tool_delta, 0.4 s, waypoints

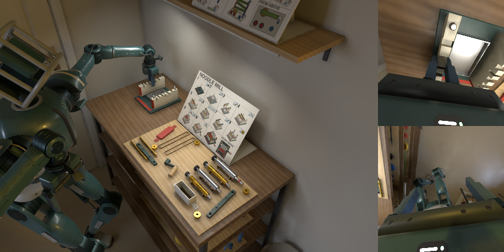R -362 740 550, -1 100 0, -39 0 -92, 110. L -226 971 1515, 0 100 0, 60 0 -80, 18. Base. Camera 1854, 0 65 76, 100 0 0

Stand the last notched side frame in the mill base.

R500501500 L500500509500500500482 B500500500
